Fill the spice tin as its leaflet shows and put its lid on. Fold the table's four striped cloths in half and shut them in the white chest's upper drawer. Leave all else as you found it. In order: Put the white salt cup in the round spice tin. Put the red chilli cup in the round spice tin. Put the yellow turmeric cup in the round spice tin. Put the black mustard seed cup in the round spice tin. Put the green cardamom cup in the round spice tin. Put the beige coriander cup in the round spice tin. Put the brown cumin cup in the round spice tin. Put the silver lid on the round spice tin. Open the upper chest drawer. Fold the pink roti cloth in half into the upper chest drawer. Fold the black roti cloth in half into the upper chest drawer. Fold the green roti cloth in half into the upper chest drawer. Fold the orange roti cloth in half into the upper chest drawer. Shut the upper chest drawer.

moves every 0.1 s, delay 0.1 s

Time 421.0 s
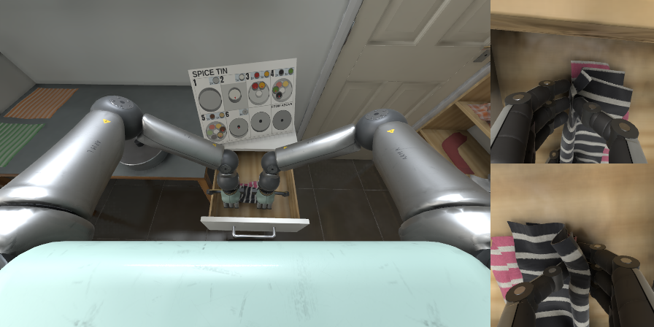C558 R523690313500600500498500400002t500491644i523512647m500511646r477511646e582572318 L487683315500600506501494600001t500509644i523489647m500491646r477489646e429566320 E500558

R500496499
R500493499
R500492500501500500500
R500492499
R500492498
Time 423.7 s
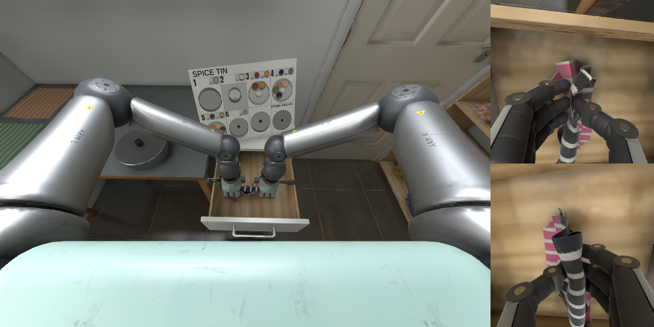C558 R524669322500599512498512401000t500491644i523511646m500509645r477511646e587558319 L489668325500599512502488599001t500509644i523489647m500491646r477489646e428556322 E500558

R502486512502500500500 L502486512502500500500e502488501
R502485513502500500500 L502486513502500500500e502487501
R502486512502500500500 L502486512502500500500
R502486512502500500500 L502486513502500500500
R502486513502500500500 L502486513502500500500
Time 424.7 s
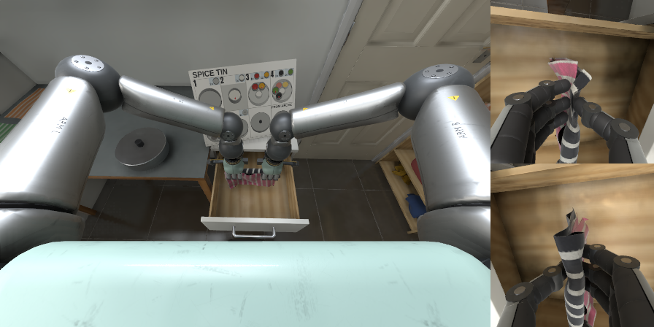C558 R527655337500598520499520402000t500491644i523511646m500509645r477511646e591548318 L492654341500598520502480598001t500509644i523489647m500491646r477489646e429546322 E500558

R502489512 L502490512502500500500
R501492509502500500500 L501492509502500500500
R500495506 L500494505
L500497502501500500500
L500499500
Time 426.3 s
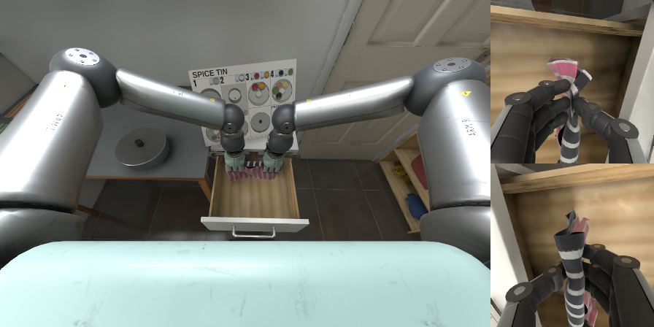C558 R528652341500597522499522403000t500491644i523511646m500509645r477511646e592546318 L492651344500597522502478597001t500509644i523489647m500491646r477489646e429544322 E500558

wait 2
R500500500 L500500500
R500501501502500500500 L500501502502500500500
R501504505505500500500 L500504506505500500500
R502507509507500500500 L501508509507500500500
R502510511509500500500 L502510510509500500500
R502511510509500500500 L502510510509500500500
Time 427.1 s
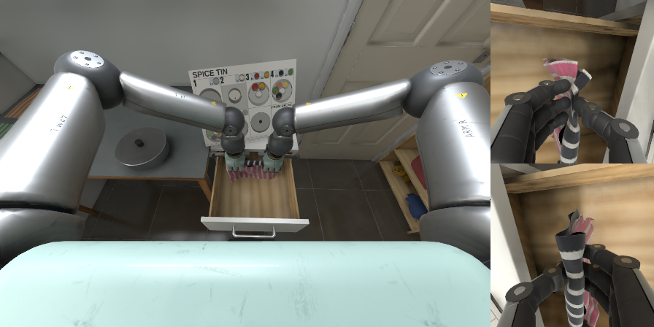C558 R528655345500595530499530405000t500491644i523511646m500509645r477511646e592549318 L493654348500595530502470595001t500509644i523489647m500491646r477489646e431547322 E500558

R501511505506500500500t500503499 L501511505506500500500
R500510500503500500500 L500511499503500500500
R500510494e497506501 L500509494
R500508491500500500500e498504501 L500508490500500500500e504505500
R500506487498500500500e499504500 L500507487498500500500e503503501
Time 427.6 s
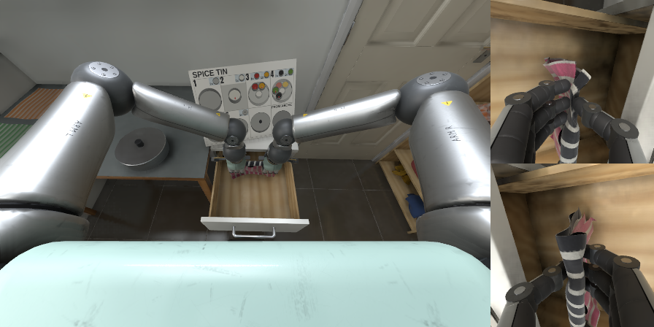C558 R529661346500593537499537407000t500491644i523511646m500509645r477511646e591552318 L493660349500593537502463593001t500509644i523489647m500491646r477489646e433550323 E500558

R500505485497500500500 L500505485497500500500
R499505483497500500500 L499504483497500500500
R499504483497500500500 L499503483497500500500
R499504483497500500500 L499504483496500500500
R500505484496500500500 L500505484496500500500
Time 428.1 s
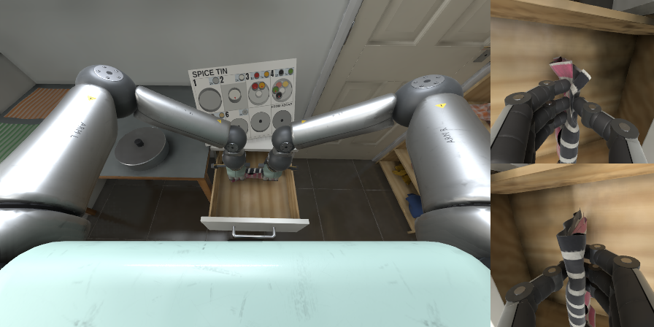C558 R529664337500595531498531405000t500491644i523511646m500509645r477511646e591554318 L493663340500595531502469595001t500509644i523489647m500491646r477489646e433552323 E500558

R500506484496500500500 L500506485497500500500
R500507485497500500500 L500507485497500500500
R500509486497500500500 L499508485496500500500
R499509487496500500500 L499509486496500500500
R499509486496500500500 L500510486496500500500
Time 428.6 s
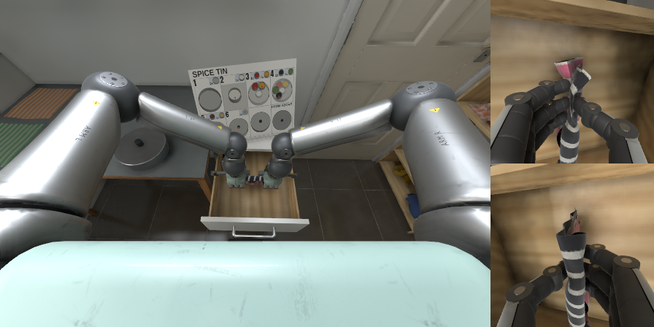C558 R529668330500597526498526403000t500491644i523511646m500509645r477511646e591557318 L493667333500597525502475597001t500509644i523489647m500491646r477489646e433556323 E500558

R500510486496500500500 L500510486497500500500
R500510486496500500500 L500509486497500500500
R500510486497500500500e496506500 L499509486496500500500
R499510487497500500500 L499510487496500500500
R499510487496500500500 L499510487496500500500e503507499
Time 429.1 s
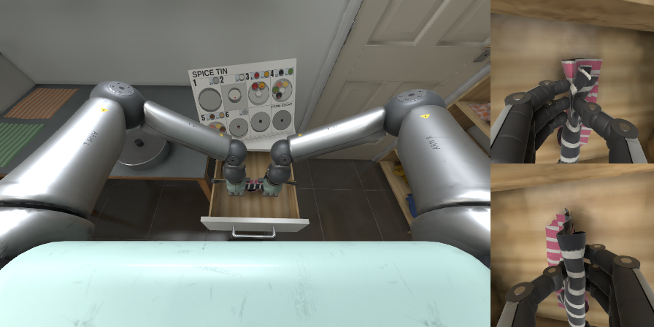C558 R528674322500598519499519402000t500491644i523511646m500509645r477511646e590561318 L493673326499598519502482598001t500509644i523489647m500491646r477489646e434560322 E500558

R500511487496500500500 L500511486496500500500e502505500
R500511487496500500500 L499511487496500500500e500508499
R499511486496500500500 L499511487496500500500
R499510487496500500500 L500510488496500499500
R500509489496500500500 L500509488497500499500
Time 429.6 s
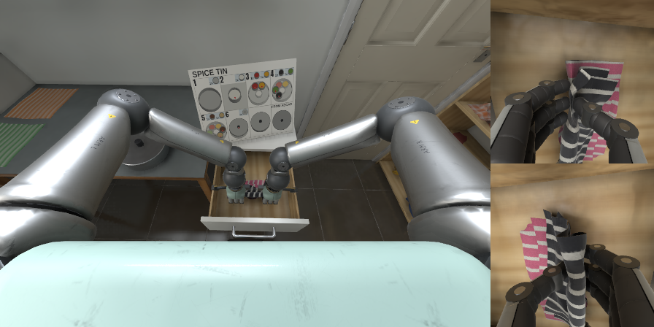C558 R528680315500599511498511401000t500491644i523511646m500509645r477511646e589566317 L493679319500599511502489599001t500509644i523489647m500491646r477489646e434565321 E500558

R500508490497500500500 L499508489497500500500
R499506492498500500500 L500506492
L500503496499500500500
R500500498
hold
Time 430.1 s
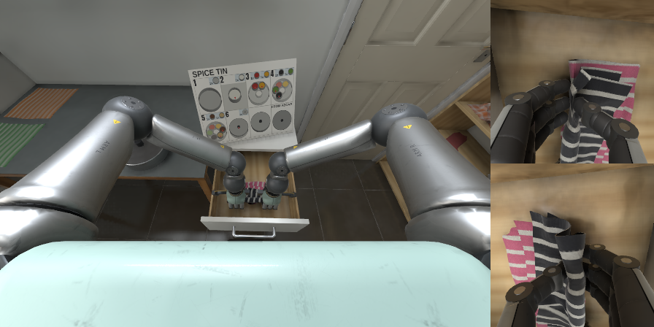C558 R528683312500600507498507400000t500491644i523511646m500509645r477511646e588568317 L493683315500600507502493600001t500509644i523489647m500491646r477489646e434567321 E500558

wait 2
R500500499 L500500499
R500501498 L499500498
R500502497 L499502496
R500504495 L500504495
R500504494 L500505494
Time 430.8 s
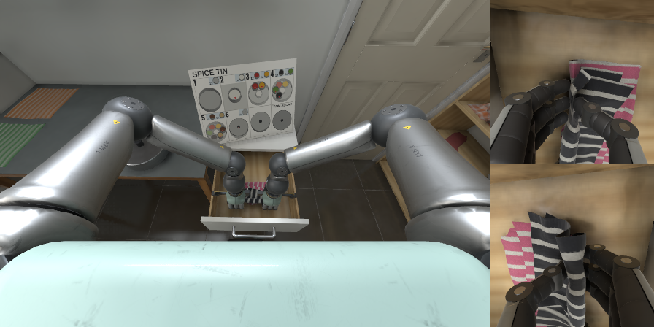C558 R528684311500600507498507400000t500491644i523511646m500509645r477511646e588569317 L493684314500600507502493600001t500509644i523489647m500491646r477489646e434568321 E500558

R500504495 L500504495
R499503497 L500502496
L500501497
R500500499
hold
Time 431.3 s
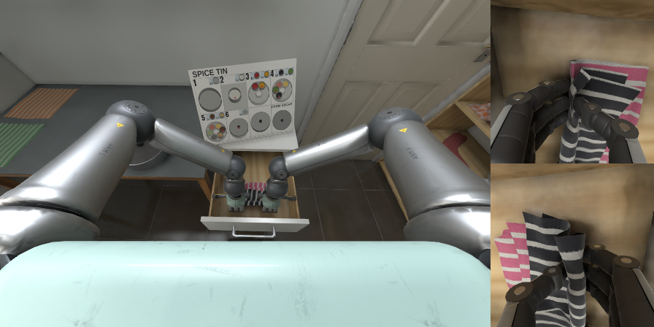C558 R528686309500600507498507400000t500491644i523511646m500509645r477511646e588571316 L493685312500600507502493600001t500509644i523489647m500491646r477489646e435570321 E500558

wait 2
Rt500493501i500504500m500506501r500503500 Lt500507501i500498500m500494501r500497500
Rt500487501i500507500m500511501r500507500 Lt500512501i500494500m500490501r500494500
R500499499t500482500i500510500m500517501r500510500 Lt500517501i500491500m500485501r500491500
Rt500486500i500511501r500511500 Lt500514500i500489500m500487500r500489500
Rt500489500i500512501m500511500r500512500 Lt500512500i500488500m500489500r500488500
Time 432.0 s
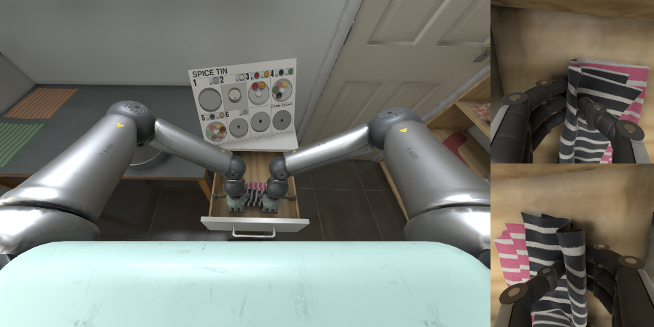C558 R528686309500600507498507400024t500479645i523518646m500520646r477518646e588571316 L493685312500600507502493600023t500521645i523482647m500481647r477483646e435569321 E500558

Rt500490500i500512500m500509500r500512500 Lt500510500i500488500m500490500r500488500
Rt500489500i500512500m500510500r500512500 Lt500511500i500488500m500490500r500488500
Rt500489500i500511500m500510500r500511500 Lt500511500i500489500m500489500r500489500
Li500492500r500492500
hold
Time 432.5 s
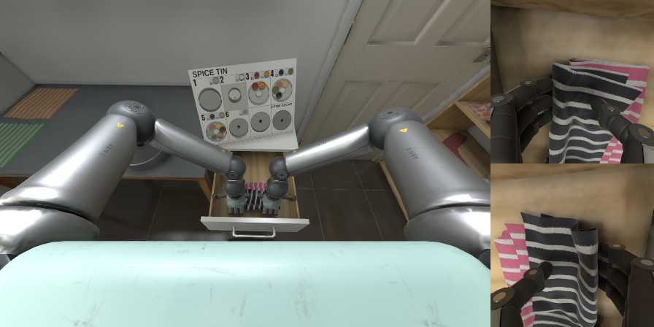C558 R528686309500600507498507400055t500463645i523536647m500536646r477536647e588571316 L493685312500600507502493600055t500537645i523465647m500464647r477465646e435569321 E500558

Lm500498500
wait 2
R499499498
L499499499
L499499498
R500499499
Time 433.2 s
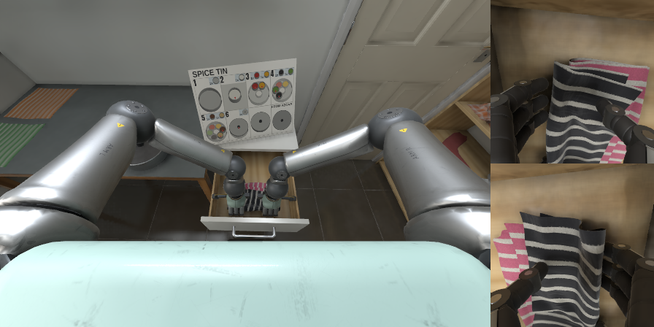C558 R528686309500600507498507400059t500461645i523537647m500537646r477537646e588571316 L493685312500600507502493600059t500539645i523463647m500463647r477463646e435569321 E500558

R500498498 L500499498
hold
hold
R500499499 L500498499
R500499498 L500498498
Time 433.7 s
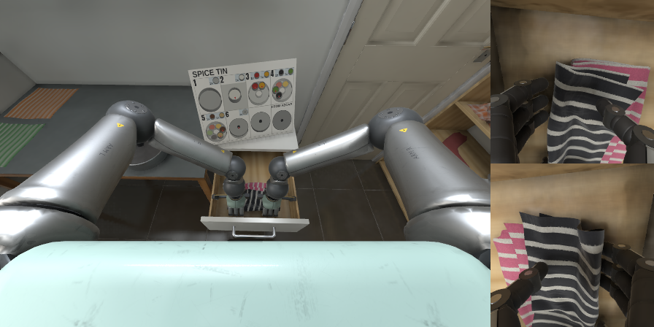C558 R528686309500600507498507400059t500461645i523537647m500537646r477537646e588571316 L493685311500600507502493600059t500539645i523463647m500463647r477463646e435569321 E500558

hold
R500499498
hold
L500499498
R500499499
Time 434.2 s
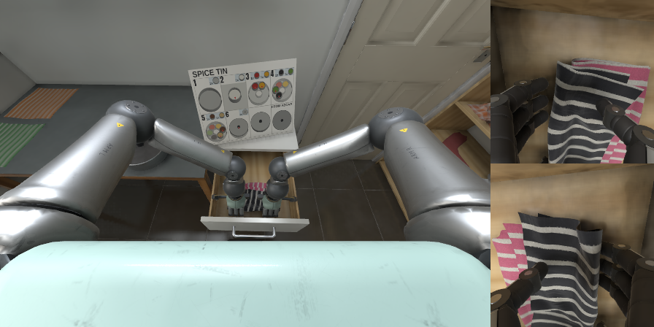C558 R528686308500600507498507400059t500461645i523537647m500537646r477537646e588571316 L493685311500600507502493600059t500539645i523463647m500463647r477463646e435569321 E500558

hold
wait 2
Rt500497500i500504500m500504500r500504500
R499499499499500500500t500493500i500507500m500507500r500507500 L499499499499500500500
R499499499498500500500t500490500i500510500m500510500r500510500 L499499500498500500500
R500498500497500500500t500489500i500511500m500511500r500511500 L500499501498500500500
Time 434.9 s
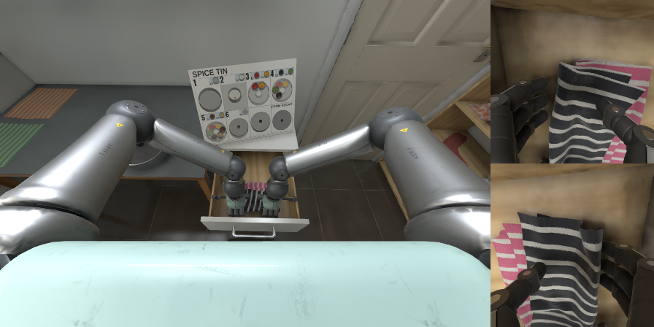C558 R528685308500600505498505400069t500456645i523543647m500543647r477543647e588570317 L493685311500600505502495600059t500539645i523463647m500463647r477463646e434569321 E500558

R500498501497500500500 L500499500497500500500
R500499501497500500500 L500498500497500500500
R500499500497500500500t500497500 L500498500497500500500
R500499500497500500500 L500499500497500500500
R499498500497500500500 L499499500497500500500
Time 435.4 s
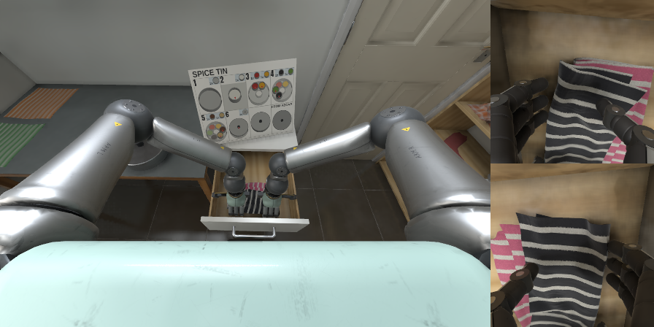C558 R528685308500600499498499400085t500448645i523551647m500551647r477551647e589570316 L493684311500600499502501600059t500539645i523463647m500463647r477463646e434569321 E500558

R499498500498500500500 L499498500497500500500
R500495500 L500495500
R500491500 L500491500
R500488499 L500488499
R500486498 L499486499501500500500
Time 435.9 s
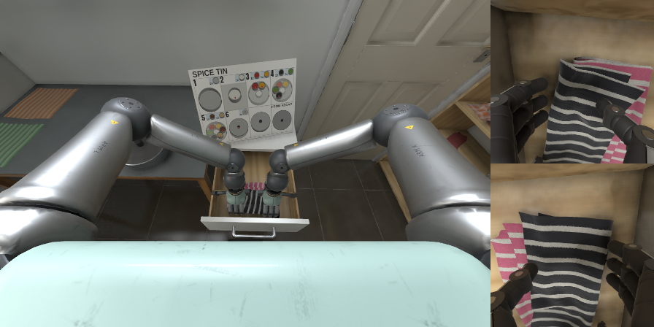C558 R528682308500600498498498400085t500448645i523551647m500551647r477551647e589568317 L493681311500600497502503600059t500539645i523463647m500463647r477463646e433567321 E500558

R500486499501500500500 L500486499
R499486499 L500486499501500500500
R500486499501500499500e499489503 L500486500502500500500e500488502
R500486500502500499500e498488503 L499486500
R499485502502500500500 L499486501502500500500
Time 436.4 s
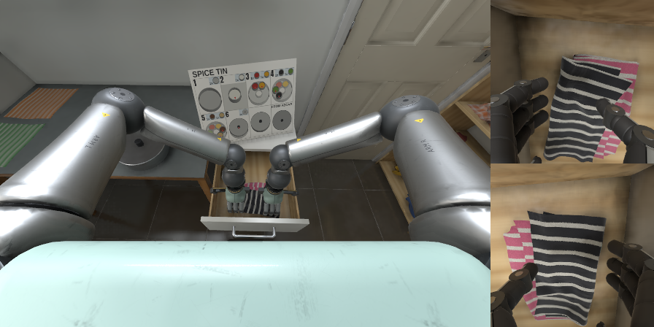C558 R529675309500600500499500400085t500448645i523551647m500551647r477551647e590562318 L493674312500600500502500600059t500539645i523463647m500463647r477463646e432561322 E500558

R499485503503500500500 L500485504503500500500
R500485506504500500500 L500485506504500500500
R500484507504500500500 L500484507505500500500
R500483508505500500500 L500484508505500500500
R499484507505500500500 L500485507504500500500
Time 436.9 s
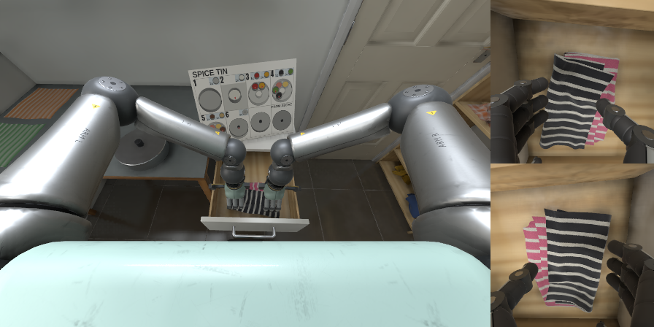C558 R528666313500600508498508400085t500448645i523551647m500551647r477551647e591557318 L493665316500600508502492600059t500539645i523463647m500463647r477463646e432555322 E500558

R499489505 L499488506503500500500
R499493503502500500500 L499493503502500501500
L500497501
hold
R500499499 L500499499
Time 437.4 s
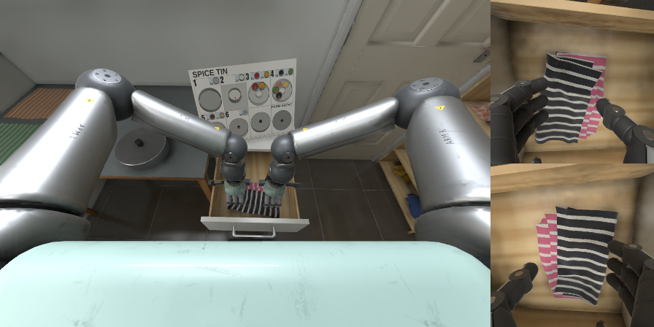C558 R528663314500599510498510401085t500448645i523551647m500551647r477551647e591555318 L493662317499599510502490599059t500539645i523463647m500463647r477463646e432553323 E500558

R500499499
Rt500503500i500499500m500498500r500498500 Lt500502500i500498500m500498500r500498500
R500498500t500507500i500495500m500495500r500495500 L500498500t500505500i500495500m500495500r500495500
R500494501t500510500i500492500m500491500r500491500 L500494501t500507500i500493500m500493500r500493500
R500485504t500510500i500489500m500489500r500489500 L500485504m500495500
R500475507t500508500i500489500m500488500r500488500 L500476507
R500466510499500500500i500495500m500495500r500495500 L500466511
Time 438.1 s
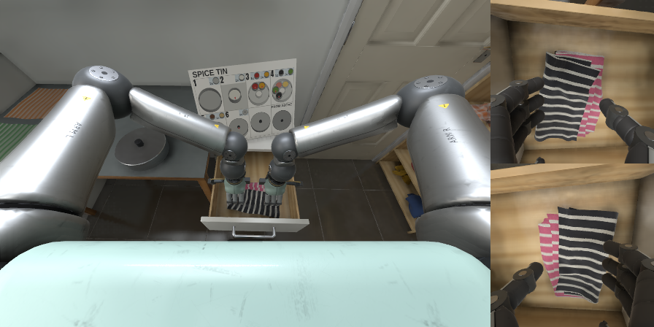C558 R528657316500599510498510401064t500458645i523540647m500540646r477540647e592550318 L493656319500599510502490599071t500545645i523456647m500456647r477456646e431549322 E500558

R501460512t500505500i500495500m500495500r500495500e505469497 L501460512499500500500
R502458513t500504500i500496500r500497500 L500459513
R502459513499500500500i500498500m500498500r500498500 L498460514499500500500
R502460516498500500500t500514498i500493499m500492499r500492499e506472493 L493462517498499500500e489466492
R503463518497499500500t500501500i500499500m500499500r500499500e502465492 L487465519498499500500e488462489
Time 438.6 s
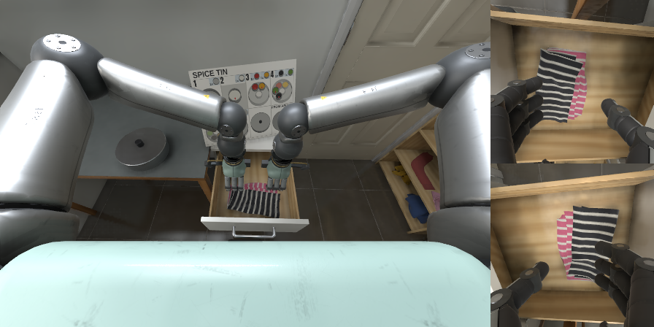C558 R529638323499600509498509400055t500462645i523536647m500535647r477535647e596535315 L492637326500600508502492600072t500546645i523456647m500456647r477456646e426533320 E500558

R505465520497499499500t500499500e502468491 L481467520497499500500e482470489
R506467520497499500500t500496500e503475491 L478469520497499500500
R505467521497499500500t500498500e500474491 L476470522497499500500
R506467521497499500500e497475492 L476471522497499500500
R505472518497499500500e496481494 L479475518497499500500e488485491
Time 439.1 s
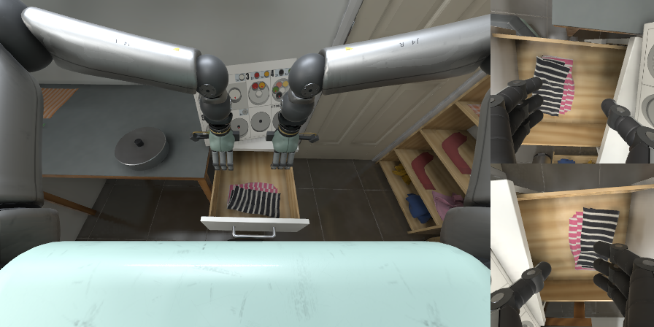C558 R532619335500600503500503400052t500464645i523534647m500534646r477534647e597518310 L481620338500600503500497600072t500546645i523456647m500456647r477456646e415520314 E500558

R505477515 L483479514497499500500e495480490
R503486508499500499500 L490487508e500484493
R502493503 L496493504e501494498
L498498501
hold
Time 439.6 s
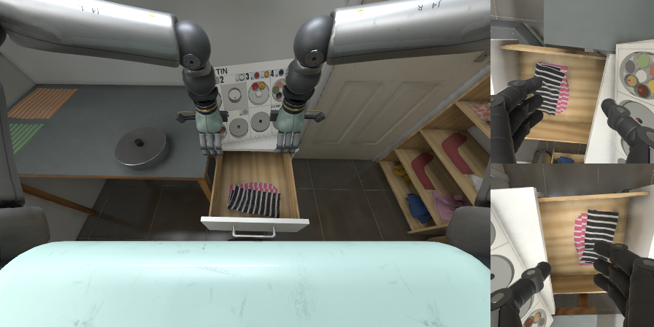C558 R534611340500600500501500400052t500464645i523534647m500534646r477534647e596514308 L475612343500600500499500600072t500546645i523456647m500456647r477456646e414515311 E500558

hold
hold
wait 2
B500502500
B500506500
R499499499 B501512500
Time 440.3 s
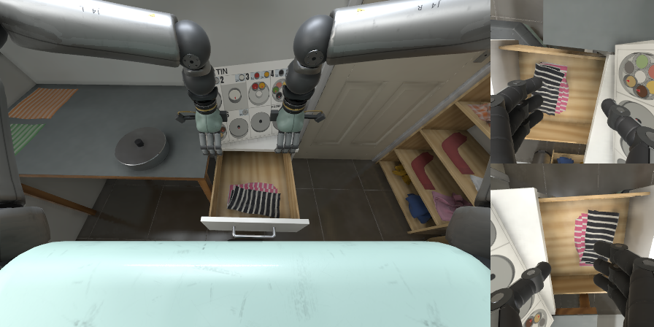C558 R534611340500600500501500400052t500464645i523534647m500534646r477534647e595514308 L475612343500600500499500600072t500546645i523456647m500456647r477456646e413515311 E500558

B501519500
B501526500
B501533500
B502538500
B502544500
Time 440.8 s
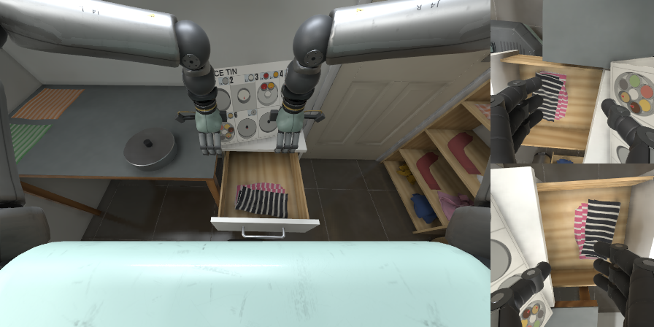C558 R534611340500600500501500400052t500464645i523534647m500534646r477534647e596514308 L475612343500600500499500600072t500546645i523456647m500456647r477456646e413515311 E500558

B502549501
B502554501
B502557500
B502561500
B503565501
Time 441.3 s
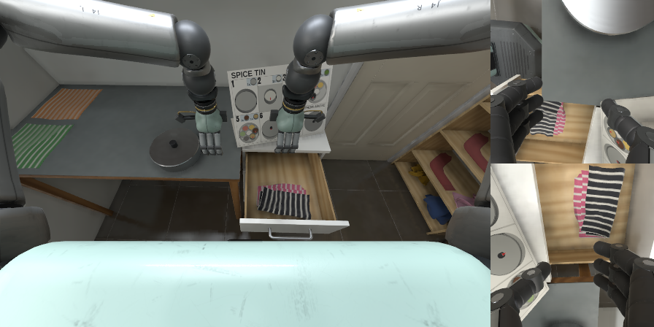C558 R534611340500600500501500400052t500464645i523534647m500534646r477534647e592514308 L475612343500600500499500600072t500546645i523456647m500456647r477456646e410515311 E500558

B503567501
B503569500
B503571500
B503572501
B503571501
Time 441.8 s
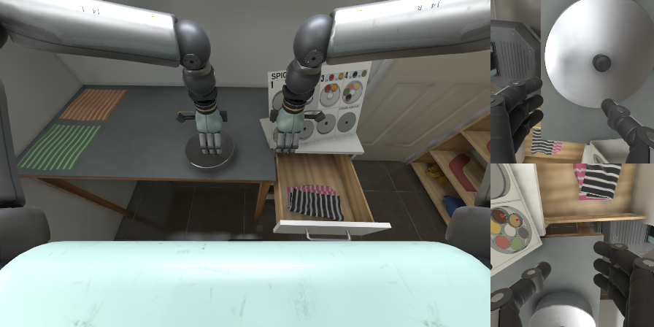C558 R534611340500600500501500400052t500464645i523534647m500534646r477534647e592514308 L475612343500600500499500600072t500546645i523456647m500456647r477456646e410515311 E500558

B503573500
B503572500
B502569501
B502568501
B503565500
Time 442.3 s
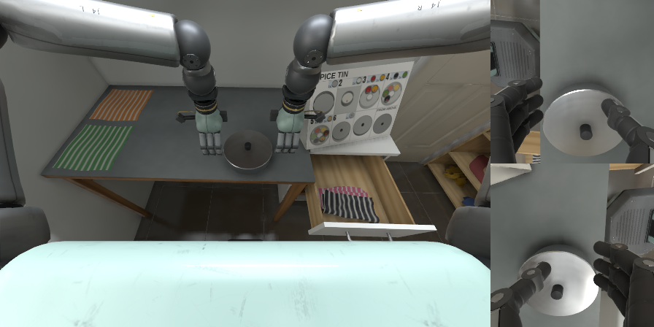C558 R534611340500600500501500400052t500464645i523534647m500534646r477534647e596514308 L475612343500600500499500600072t500546645i523456647m500456647r477456646e414515311 E500558

B503561500
B503559501
B502553501
B502549500
B502544500
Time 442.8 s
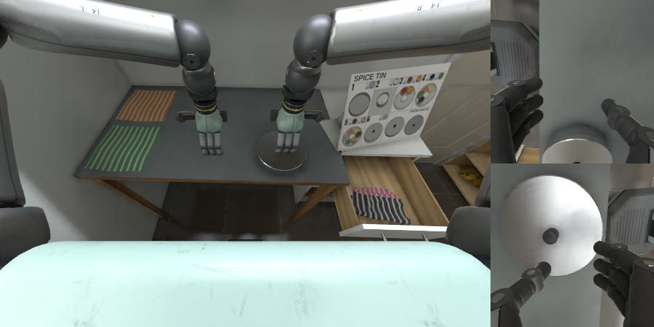C558 R534611340501600500501500400052t500464645i523534647m500534646r477534647e597514308 L475613343500600500499500600072t500546645i523456647m500456647r477456646e414515310 E500558

B501538500
B501532500
B501526500
B501520500
B500513500
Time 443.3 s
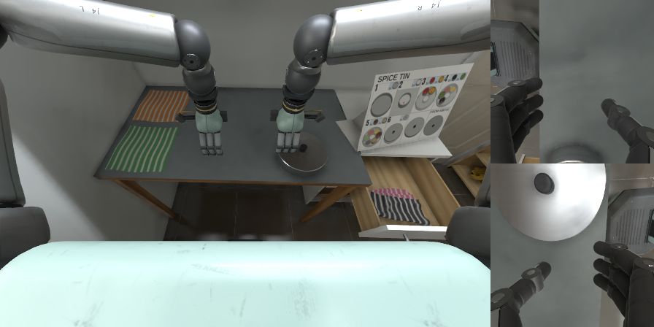C558 R534611340501600500501500400052t500464645i523534647m500534646r477534647e596514308 L475612343500600500499500600072t500546645i523456647m500456647r477456646e414515311 E500558

B500507500
hold
hold
hold
hold
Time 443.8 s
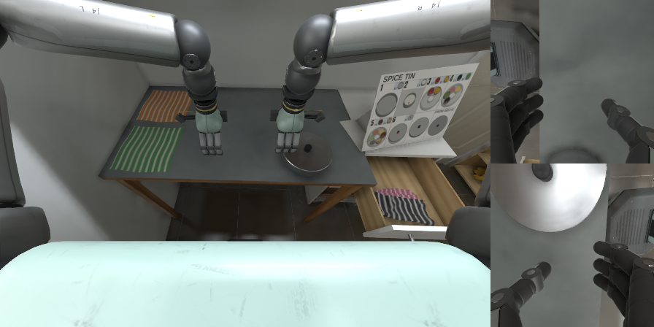C558 R534611340500600500501500400052t500464645i523534647m500534646r477534647e596514308 L475612343500600500499500600072t500546645i523456647m500456647r477456646e413515311 E500558

hold
L497500499
R500499500 L495500501
R501499502 L487502504
R501498505 L477505507
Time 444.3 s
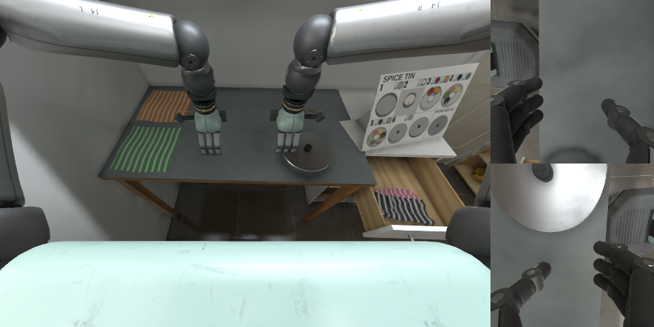C558 R534611341500600500501500400052t500464645i523534647m500534646r477534647e596514308 L472613344500600500499500600072t500546645i523456647m500456647r477456646e412515310 E500558

R501497507 L468507510500501500500
R501497508 L462508512
R502497508 L459508513
R502497509 L458508513500501500500
R502498509 L459508513e484504492
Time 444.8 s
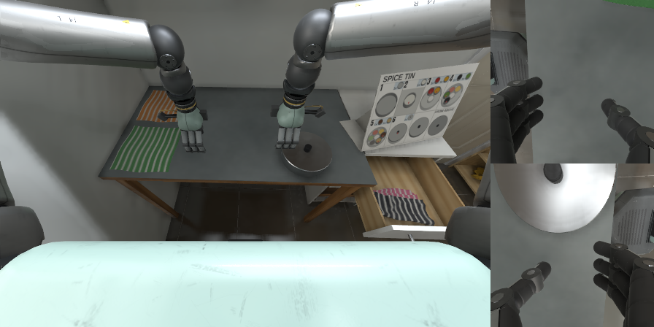C558 R535610346500600500501500400052t500464645i523534647m500534646r477534647e595514309 L452618351500600500500500600072t500546645i523456647m500456647r477456646e400519306 E500558

R502498509 L458509514
R502497509 L459508514501501500500
R502497509 L460509513
R502497508 L461509513
R502498507 L462510513500501501500e490515498
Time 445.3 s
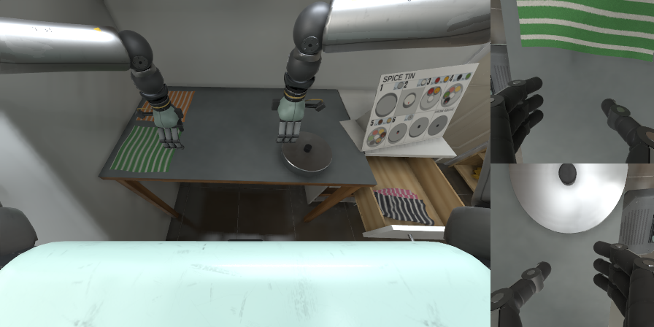C558 R536609351500600500501500400052t500464645i523534647m500534646r477534647e594514309 L430623359501600500502500600072t500546645i523456647m500456647r477456646e392522301 E500558

R502498506 L465516511
R501499504 L470522509499501500500
L478524508e499522506
R501499500 L485522506500501500500e500522506
L492515502e502514505
